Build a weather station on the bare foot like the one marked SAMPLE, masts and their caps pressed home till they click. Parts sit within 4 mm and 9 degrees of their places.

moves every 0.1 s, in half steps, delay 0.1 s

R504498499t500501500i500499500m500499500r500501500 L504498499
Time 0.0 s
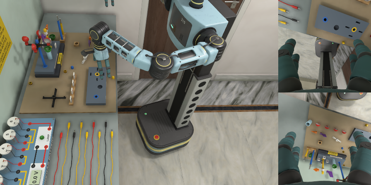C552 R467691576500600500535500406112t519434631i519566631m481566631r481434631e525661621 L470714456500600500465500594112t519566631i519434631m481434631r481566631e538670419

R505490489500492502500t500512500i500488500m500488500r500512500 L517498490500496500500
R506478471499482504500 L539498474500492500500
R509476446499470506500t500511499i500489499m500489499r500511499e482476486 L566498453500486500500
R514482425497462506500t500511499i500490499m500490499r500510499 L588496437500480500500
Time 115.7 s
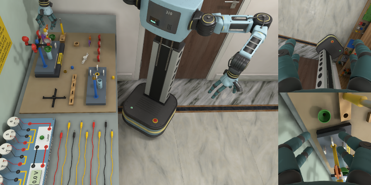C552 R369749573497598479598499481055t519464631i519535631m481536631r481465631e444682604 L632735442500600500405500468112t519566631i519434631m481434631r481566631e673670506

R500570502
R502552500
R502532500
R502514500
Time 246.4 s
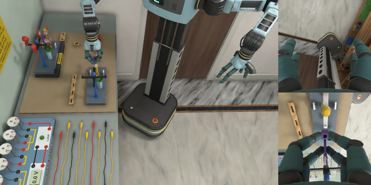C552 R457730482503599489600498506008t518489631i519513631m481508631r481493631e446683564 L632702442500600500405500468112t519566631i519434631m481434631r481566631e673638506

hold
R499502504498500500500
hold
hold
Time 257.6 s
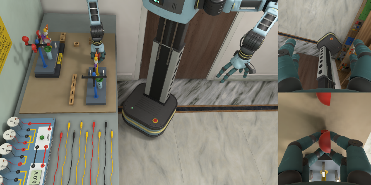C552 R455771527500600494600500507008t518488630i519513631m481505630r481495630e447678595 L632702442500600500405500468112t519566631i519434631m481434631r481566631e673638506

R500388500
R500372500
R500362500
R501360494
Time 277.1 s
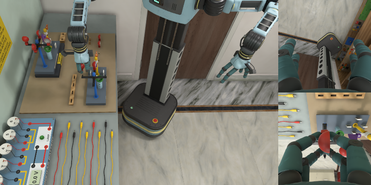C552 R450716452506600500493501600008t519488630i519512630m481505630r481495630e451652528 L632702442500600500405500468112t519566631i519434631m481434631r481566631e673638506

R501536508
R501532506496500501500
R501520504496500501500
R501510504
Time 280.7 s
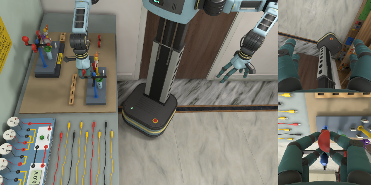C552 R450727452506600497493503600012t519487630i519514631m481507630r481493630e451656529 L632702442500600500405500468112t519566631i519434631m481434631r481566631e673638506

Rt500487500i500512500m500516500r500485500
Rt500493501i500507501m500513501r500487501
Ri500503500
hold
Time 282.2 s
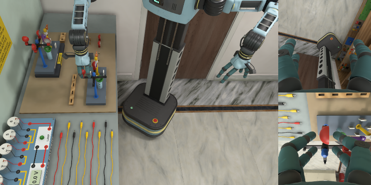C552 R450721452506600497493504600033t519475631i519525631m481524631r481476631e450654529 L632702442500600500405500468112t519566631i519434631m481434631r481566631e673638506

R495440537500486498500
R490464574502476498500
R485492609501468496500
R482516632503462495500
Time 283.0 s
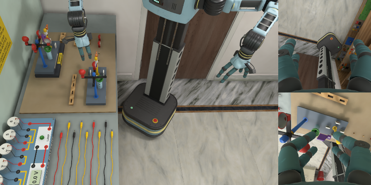C552 R446717481509600500462503593033t519475631i519525631m481524631r481476631e438649554 L632702442500600500405500468112t519566631i519434631m481434631r481566631e673638506

R483540638505458495500
R483540638506458497500
R485540639506458497500
R491540639506458497500
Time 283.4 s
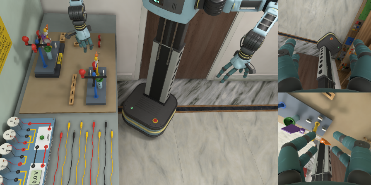C552 R443723504510599504441502581033t519475631i519525631m481524631r481476631e436651573 L632702442500600500405500468112t519566631i519434631m481434631r481566631e673638506

R495540638506458497500
R501540637506458497500
R507540636504458497500
R512540634504458497500
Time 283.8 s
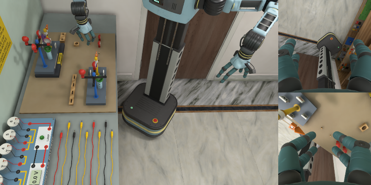C552 R442730526510599509423502564033t519475631i519525631m481524631r481476631e439651592 L632702442500600500405500468112t519566631i519434631m481434631r481566631e673638506

R518538633506458497500
R520538630506458499500
R522538630506458499500e556488585 Le500500500
R524538630506458499500
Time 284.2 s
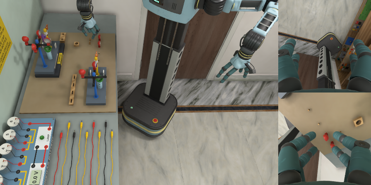C552 R445737549508599513410501544033t519475631i519525631m481524631r481476631e446649608 L632702442500600500405500468112t519566631i519434631m481434631r481566631e673638506

R526538628504458499500
R526542628504458499500
R523546620504460499500
R519552610506462499500e537472533
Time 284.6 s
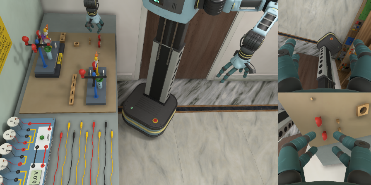C552 R449744570504598517402500520033t519475631i519525631m481524631r481476631e456646621 L632702442500600500405500468112t519566631i519434631m481434631r481566631e673638506

R515556593506466499500e521484517
R512560573504470499500e505494505
R507556550502476502500e488504489
R504550530502480502500e473502478
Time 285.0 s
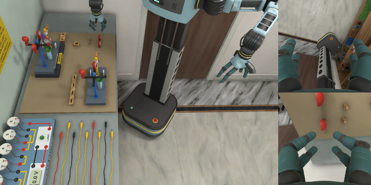C552 R451753585500598520400500501033t519475631i519525631m481524631r481475631e461643625 L632702442500600500405500468112t519566631i519434631m481434631r481566631e673638506

R502536514e470502474
R501522506502492500500
hold
hold
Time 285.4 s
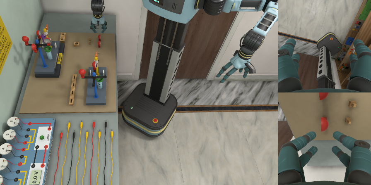C552 R451759588498598521400500493033t519475631i519525631m481524631r481475631e457643621 L632702442500600500405500468112t519566631i519434631m481434631r481566631e673638506

hold
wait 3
R501500496
hold
hold
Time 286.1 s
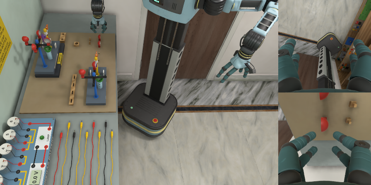C552 R451759588498598521400500493033t519475631i519525631m481524631r481475631e456644621 L632702442500600500405500468112t519566631i519434631m481434631r481566631e673638506

hold
hold
R500524500
R500550500498502500500e464522460
R500568500e450534444
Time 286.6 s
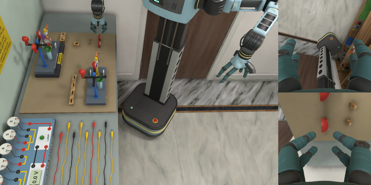C552 R451760588498598521400500493033t519475631i519525631m481524631r481475631e455644620 L632702442500600500405500468112t519566631i519434631m481434631r481566631e673638506

R500572500e451538440
R500562500
R502548500
R502528500
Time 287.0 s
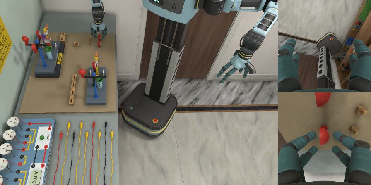C552 R451772588498598520400500494033t519475631i519525631m481524631r481475631e447650610 L632702442500600500405500468112t519566631i519434631m481434631r481566631e673638506

hold
hold
hold
hold
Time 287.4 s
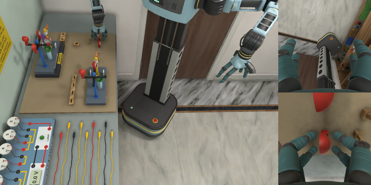C552 R451775587498598520400500494033t519475631i519525631m481524631r481475631e446652608 L632702442500600500405500468112t519566631i519434631m481434631r481566631e673638506

Rt500506500i500496500m500495500r500505500
hold
Rt500506500i500496500m500495500r500505500
Rt500506500i500496500m500495500r500505500
Rt500506500i500496500m500495500r500505500
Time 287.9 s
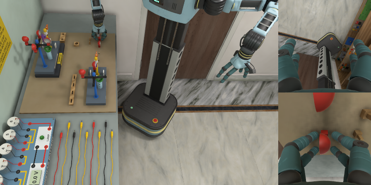C552 R451775587498598520400500494024t519481631i519521631m481520631r481480631e446652608 L632702442500600500405500468112t519566631i519434631m481434631r481566631e673638506

Rt500506500i500496500m500495500r500505500
Rt500506500i500496500m500495500r500505500
Rt500501499i500496500m500495500r500505500
Rt500500499i500496500m500495500r500505500
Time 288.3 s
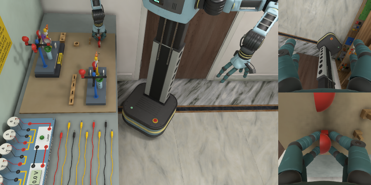C552 R452775587498598520400500494014t518487632i519517631m481514631r481485631e446652608 L632702442500600500405500468112t519566631i519434631m481434631r481566631e673638506

Ri500496500m500495500r500505500
Ri500501500m500495500r500505500
Rm500495500r500505500
Ri500499500m500497500r500503500
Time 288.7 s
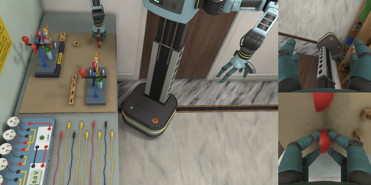C552 R451775587498598520400500494012t519486631i519514631m481509631r481491631e446652608 L632702442500600500405500468112t519566631i519434631m481434631r481566631e673638506

Rt500506498i500490497m500492496r500507496
Rt500511495i500482493m500485491r500515491
Rt500515493i500478489m500479487r500520487
R500498500r500519489
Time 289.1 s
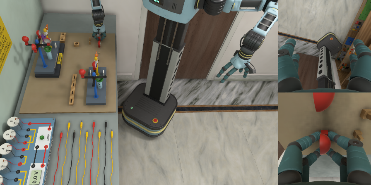C552 R451775587498598520400500494009t519487631i519513631m481505630r481494630e446652608 L632702442500600500405500468112t519566631i519434631m481434631r481566631e673638506

R500484500m500481489
R502468498500502500500
R505452489500508500500
R506440473500516500500
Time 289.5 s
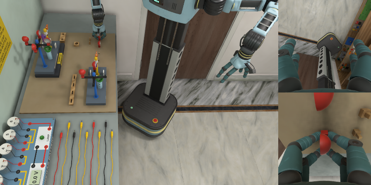C552 R451773587498598520400500494008t518488630i519512630m481505630r481495630e447651609 L632702442500600500405500468112t519566631i519434631m481434631r481566631e673638506

R512436444500526498500
R519436417500534498500
R524440394500538498500
R526444383500540498500
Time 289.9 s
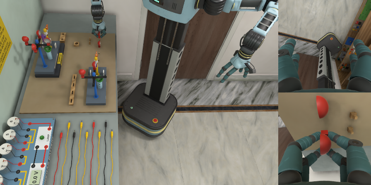C552 R453763580501598520400500507008t518488630i519512630m481505630r481495630e449647613 L632702442500600500405500468112t519566631i519434631m481434631r481566631e673638506

R526448377500542498500
R526450377500542498500
R526450377500542498500
R528450377500540498500
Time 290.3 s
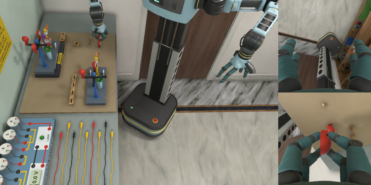C552 R457754560507598519405501530008t518488630i519512630m481505630r481495630e445651607 L632702442500600500405500468112t519566631i519434631m481434631r481566631e673638506

R528448377500540498500
R528448377500540498500
R526450377500542498500
R526450377498542500500
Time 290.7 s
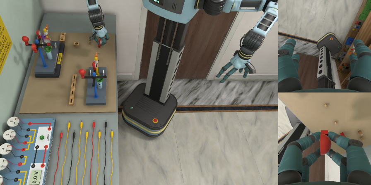C552 R462745539512598517414501552008t518488630i519512630m481505630r481495630e440655595 L632702442500600500405500468112t519566631i519434631m481434631r481566631e673638506

R526450377498542500500e483512405
R526448377498540498500e487502403
R526448377498540498500e493502402
R526448377498540498500
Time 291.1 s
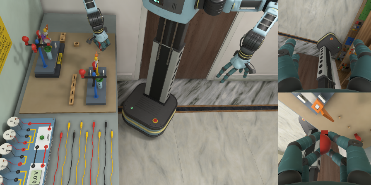C552 R466737518516598513429502571008t518488630i519512630m481505630r481495630e437658579 L632702442500600500405500468112t519566631i519434631m481434631r481566631e673638506

R526450379498542500500
R526448377498542500500
R526448377498542500500
R524448378498540498500
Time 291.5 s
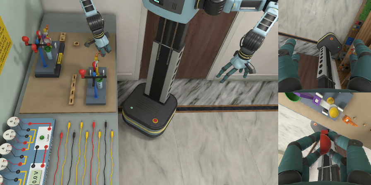C552 R470728496519598509448502586008t518488630i519512630m481505630r481495630e437658563 L632702442500600500405500468112t519566631i519434631m481434631r481566631e673637506

R524448378496540501500
R524450378496540501500
R522452384496540501500
R519458390498538500500
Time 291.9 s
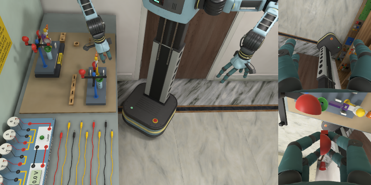C552 R474720475520598504470503595008t518488630i519512630m481505630r481495630e441657546 L632702442500600500405500468112t519566631i519434631m481434631r481566631e673637506

R515472405498532500500
R513488421498526500500
R507510449496518501500
R502522473496512501500
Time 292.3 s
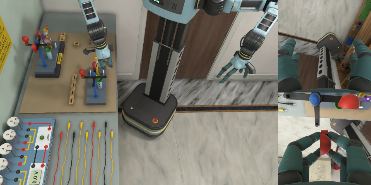C552 R478714458521598500489503599008t518488630i519512630m481505630r481495630e448656532 L632702442500600500405500468112t519566631i519434631m481434631r481566631e673637506

R499522492
hold
hold
R499502504
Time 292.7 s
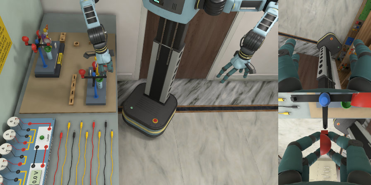C552 R478718454521598497494504600008t518488630i519512630m481505630r481495630e451658530 L632702442500600500405500468112t519566631i519434631m481434631r481566631e673637506

hold
hold
hold
hold
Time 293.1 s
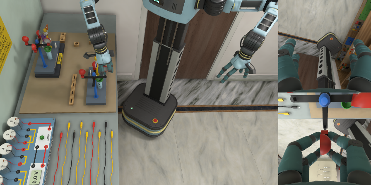C552 R478718454521598497494504600008t518488630i519512630m481505630r481495630e450658530 L632702442500600500405500468112t519566631i519434631m481434631r481566631e673637506

R499498506
hold
R499498506
hold
R499498504
hold
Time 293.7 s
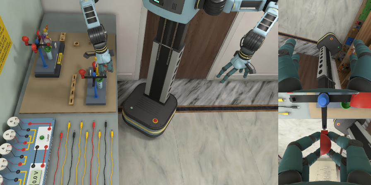C552 R478718454521598497494504600008t518488630i519512630m481505630r481495630e450658531 L632702442500600500405500468112t519566631i519434631m481434631r481566631e673637506

hold
R500508502502500502500
R502516502506500501500t500513495i500478489
R502522500
R502520500506500501500
hold
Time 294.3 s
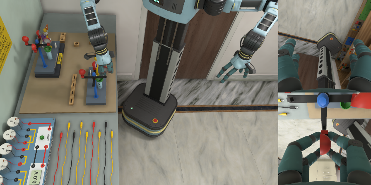C552 R478720454520598500494502600008t518488630i519512630m481505630r481495630e451658529 L632702442500600500405500468112t519566631i519434631m481434631r481566631e673637506

hold
hold
hold
R501502504498500498500
R501506504496500499500
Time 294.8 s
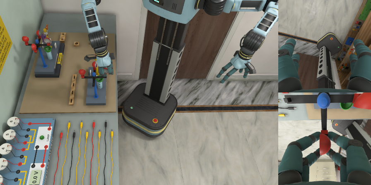C552 R478722454520598501494500600008t518488630i519512630m481505630r481495630e452659528 L632702442500600500405500468112t519566631i519434631m481434631r481566631e673637506

R501508504
R501506504
R499504504
R499504504
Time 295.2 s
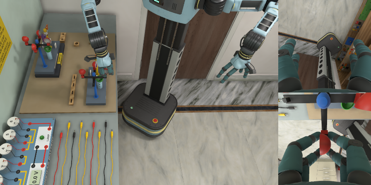C552 R479723454521598500494502600008t518488630i519512630m481505630r481495630e452660529 L632702442500600500405500468112t519566631i519434631m481434631r481566631e673637506

hold
R498502502
R498502502
R498504502
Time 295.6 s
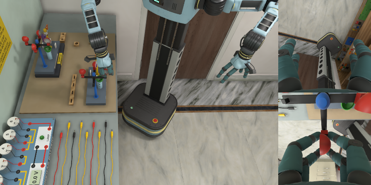C552 R478723454520598500494502600008t518488630i519512630m481505630r481495630e452660529 L632702442500600500405500468112t519566631i519434631m481434631r481566631e673637506

R501506504
hold
R501502504
hold
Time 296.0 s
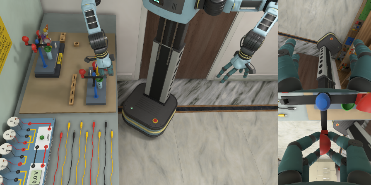C552 R479724454521598500494502600008t518488630i519512630m481505630r481495630e452660529 L632702442500600500405500468112t519566631i519434631m481434631r481566631e673637506

hold
R500506502
R500512502
R500512502
R499508504
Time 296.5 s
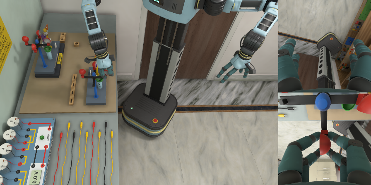C552 R479725454520598500494502600008t518488630i519512630m481505630r481495630e452661529 L632702442500600500405500468112t519566631i519434631m481434631r481566631e673637506

hold
hold
hold
Rt500510496i500483492m500485492r500514492
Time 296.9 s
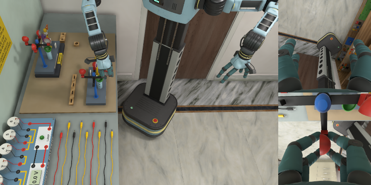C552 R478726454520598500494502600008t518488630i519512630m481505630r481495630e452661529 L632702442500600500405500468112t519566631i519434631m481434631r481566631e673637506

R500498502t500503499i500494498m500495498r500505498
Rt500499500i500501500m500501500r500499500
Rt500497500i500503500m500503500r500497500
Rt500495500i500505500m500505500r500495500
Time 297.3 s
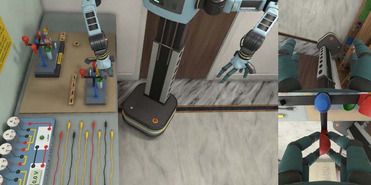C552 R479726454520598500494502600010t518486631i519513631m481506630r481493630e453661529 L632702442500600500405500468112t519566631i519434631m481434631r481566631e673637506

Rt500487500i500513500m500516500r500485500
Rt500491500i500510500m500516501r500485501
Rt500495500i500506500
hold
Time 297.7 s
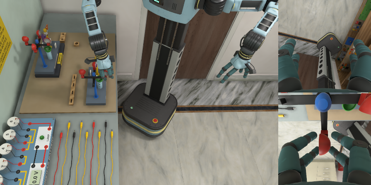C552 R479726454520598500494502600031t518476631i519523631m481518631r481482631e453661529 L632702442500600500405500468112t519566631i519434631m481434631r481566631e673637506

Rr500497500
hold
Rm500501500
R499498504
hold
R499496504
R501484504
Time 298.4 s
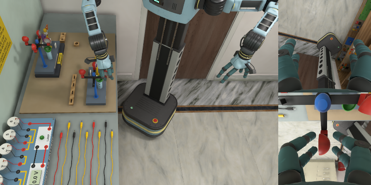C552 R478726454520598500494502600033t518475631i519524631m481524631r481476631e452661529 L632702442500600500405500468112t519566631i519434631m481434631r481566631e673637506

R500468502
R500450502e494472501
R499440504
R497432510
